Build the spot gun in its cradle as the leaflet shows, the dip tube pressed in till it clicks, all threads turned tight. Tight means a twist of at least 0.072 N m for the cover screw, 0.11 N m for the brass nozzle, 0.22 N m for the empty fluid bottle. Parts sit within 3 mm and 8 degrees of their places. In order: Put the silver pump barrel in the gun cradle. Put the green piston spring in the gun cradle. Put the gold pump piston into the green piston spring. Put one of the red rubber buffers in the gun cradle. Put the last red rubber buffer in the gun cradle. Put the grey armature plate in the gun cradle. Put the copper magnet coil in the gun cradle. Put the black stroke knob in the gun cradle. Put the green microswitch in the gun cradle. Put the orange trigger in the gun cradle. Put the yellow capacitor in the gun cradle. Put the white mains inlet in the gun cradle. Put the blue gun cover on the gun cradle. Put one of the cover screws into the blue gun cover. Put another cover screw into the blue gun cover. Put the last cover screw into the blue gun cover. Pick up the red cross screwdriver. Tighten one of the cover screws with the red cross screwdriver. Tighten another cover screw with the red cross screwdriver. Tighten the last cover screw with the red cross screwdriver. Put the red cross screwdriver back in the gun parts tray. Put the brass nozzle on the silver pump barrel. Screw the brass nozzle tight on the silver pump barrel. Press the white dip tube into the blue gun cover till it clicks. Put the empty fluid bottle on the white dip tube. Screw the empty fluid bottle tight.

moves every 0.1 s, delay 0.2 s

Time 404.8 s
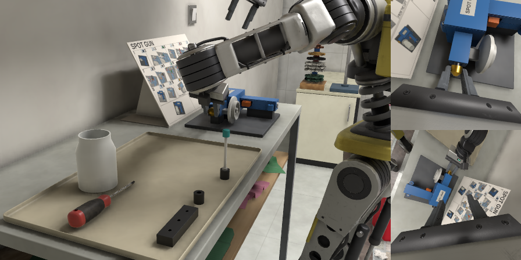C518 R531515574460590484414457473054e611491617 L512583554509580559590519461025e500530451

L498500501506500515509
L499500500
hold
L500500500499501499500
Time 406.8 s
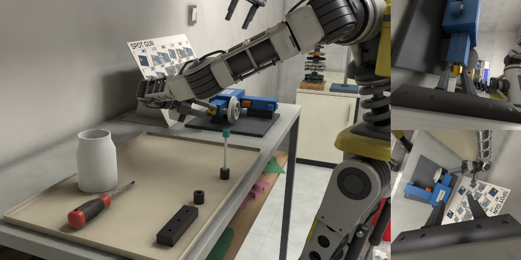C518 R530515574460590484414457473054e611491616 L514581553591534522538409482025e504542485

L499502500504499510500
L498502500508500520500
L498502500512500530500
L497503500515500536500
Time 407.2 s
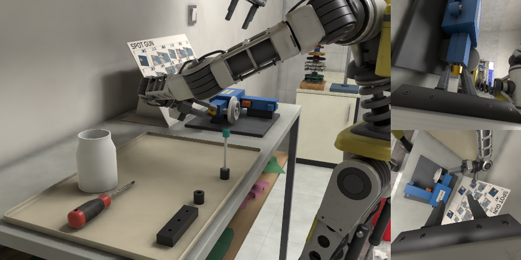C518 R530515574460590484414457473054e611491617 L514582554587542524547415478025e504541483

L497503500516500539500
L496503500518499543500e497483456
L495503501519499544500e499481460
L495502501517500539500e501485470
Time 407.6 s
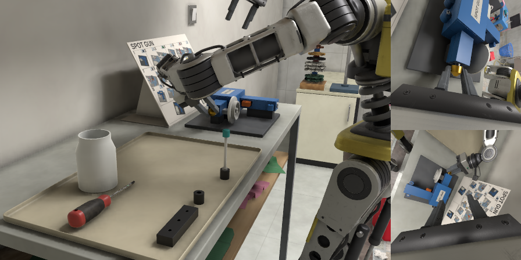C518 R531515574460590484414457473054e611491617 L513582554554575538583459463025e500537465

L496502501514501534500
L497501500513500531500
L497501500512500528500
L497500501510501524500
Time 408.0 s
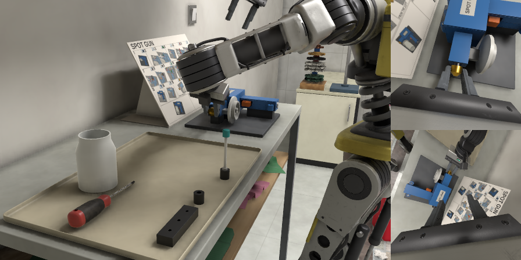C518 R531515574460590484414457473054e611491617 L512582554507580559590521461025e500531451

L498500501506501514500
hold
hold
hold
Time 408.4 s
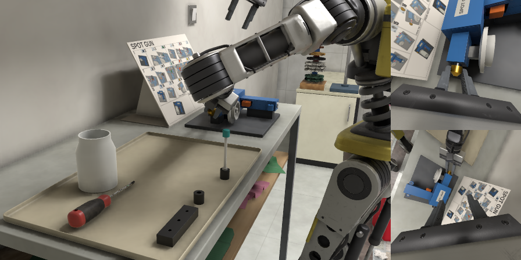C518 R530515574460590484414457473054e611491617 L512582554486571569579550465025e503534446

L498500500500499500510
L498500500500499500509
L499500500
hold
L501501500499500499500
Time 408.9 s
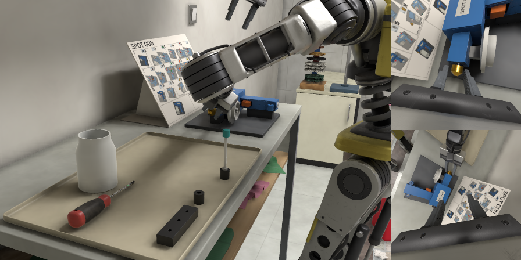C518 R530515574460590484414457473054e611491617 L511582554486571569580550465034e503534446

L501501500495500490500
L501501500491500479500
L501501500489500473500e493492512
L501501499487500470500e497504514
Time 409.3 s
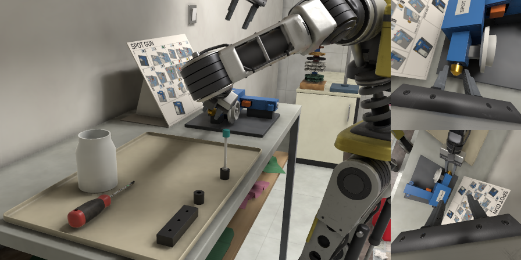C518 R530515574460590484414457473054e611491616 L512583554490574567583543464034e503533447

L502500499487500468500
L504500499485500463500
L504499499482500457500
L505498499481500455500
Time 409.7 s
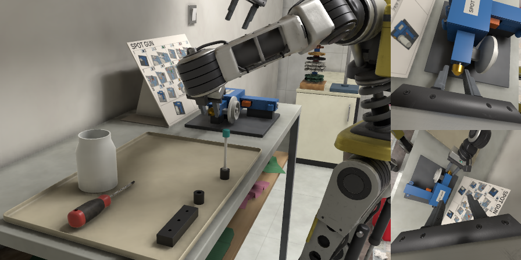C518 R530515574460590485414457473054e611491617 L512583554525582551592497460034e501533454

L503497500483500458500
L502497500484500462500
L501498499486500468500
L500499499489500476466
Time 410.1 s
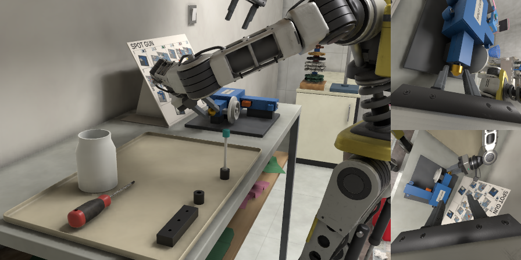C518 R530515574460590485414457473054e611491617 L513582554573561530568433470034e501538471

L500500499494500487500
hold
hold
L500501500501500503500
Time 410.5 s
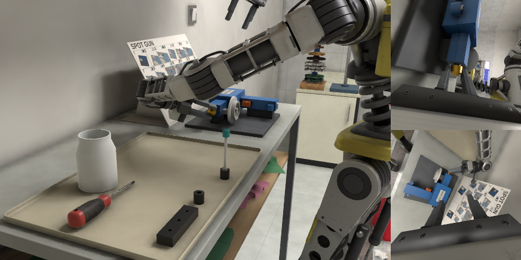C518 R530515574460590485414457473054e611491617 L514581554591534522538409482025e505542486

L499501500505500512500
L499502500509499522500
L498503500513499531500
L498503500515500536500e492485457
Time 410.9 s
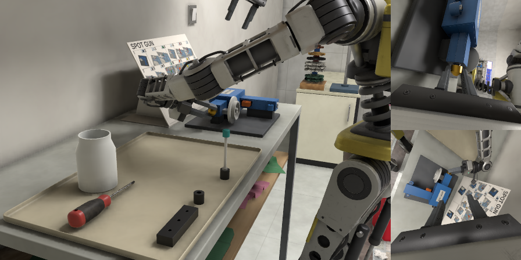C518 R530515574460590484414457473054e611491617 L514582554589540523545413479025e504542482

L497503500516500540500
L496503500518500544500
L496503500518500543500e500485462
L496502500516500537500e501487472
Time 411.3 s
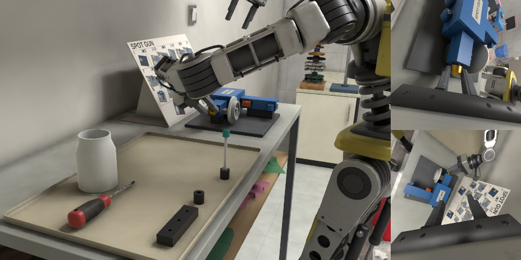C518 R530515574460590484414457473054e611491617 L513582554557573537581454464025e500536464

L496502501514500533500
L497501501512500531500
L497501501511500528500
L497500501509501522510
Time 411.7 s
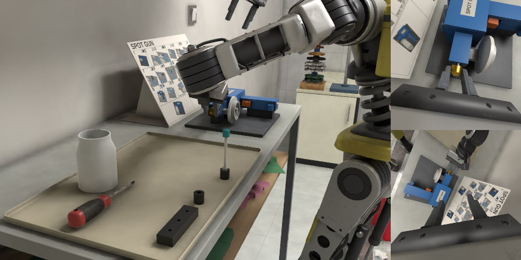C518 R531515574460590484414457473054e611491616 L512582554510580558590517460025e501531450

L498500501505501512509
hold
hold
L500501500499500497500
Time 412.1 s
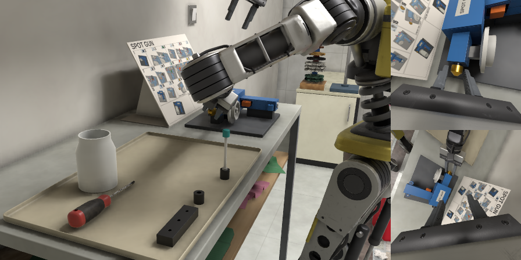C518 R530515574460590484414457473054e611491616 L512582554487572569580548465035e503534447

L500501499495500488500
L500501499490500479500
L501501499488500473500e494495513
L502501500487500470500e499509514
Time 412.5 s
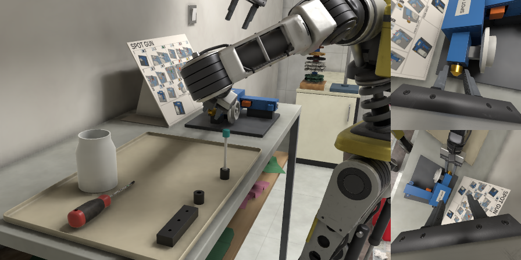C518 R530515574460590484414457473054e611491616 L512583554492574567583542463034e502533447

L503500499486500467500
L504500499483500461500
L503498500481500456500
L504497500482500455500
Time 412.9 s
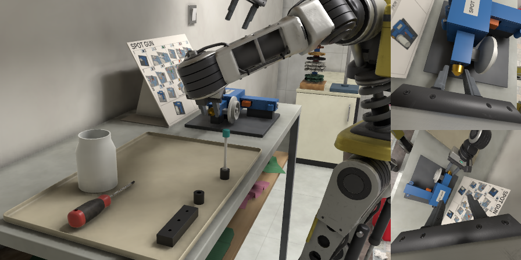C518 R530515574460590485414457473054e611491617 L512583554522582553592502460034e501534454

L503498499483500458500
L502498499485500465500
L501498499488499472466
L500499499492499483500
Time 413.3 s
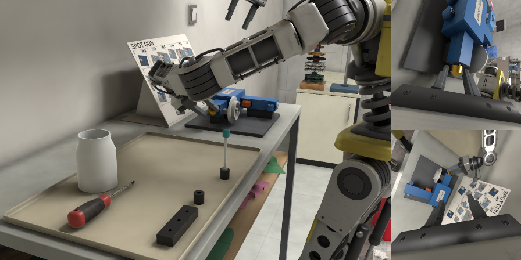C518 R530515574460590485414457473054e611491617 L513582554576559529565430470034e502540473

L500501499497500494500
hold
hold
L499501500502500506500
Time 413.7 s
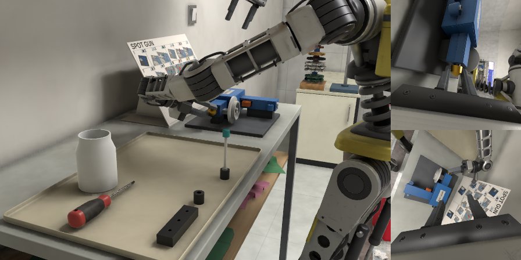C518 R530515574460590485414457473054e611491617 L514581554589539523543412480025e504542483

L499502500505500515500e493492479
L498502500510499525500
L498503500514500533500
L497503500516500539500
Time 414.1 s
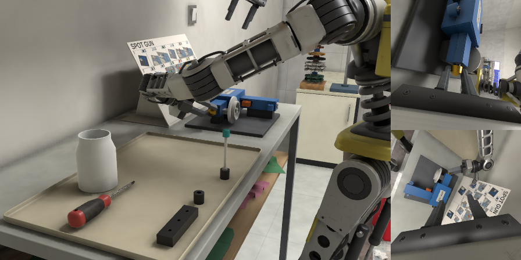C518 R530515574460590484414457473054e611491617 L514582554587544524549416477025e503541479

L496502500517500541500
L495502500518500541500
L495502500517500541500
L496500501515500535500
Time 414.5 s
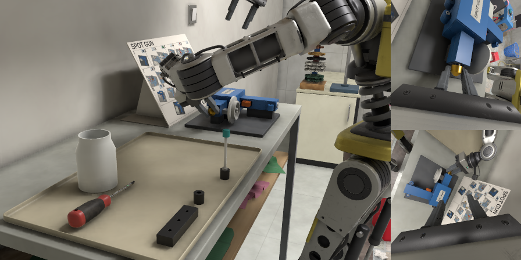C518 R531515574460590484414457473054e611491617 L513583554550577540585463463026e500536461

L497499501512501527500
L498498501508501517500
L498499500503500508500
hold
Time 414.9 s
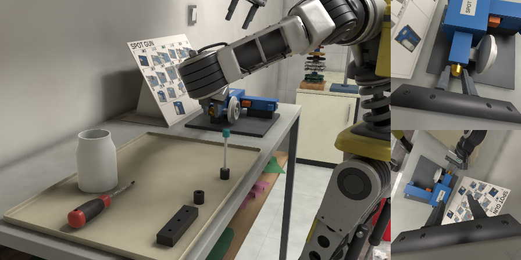C518 R530515574460590484414457473054e611491616 L512583554509580559590518461026e502534450

hold
L498500500506500513500
L497500500510500524500
L498499500508500518500
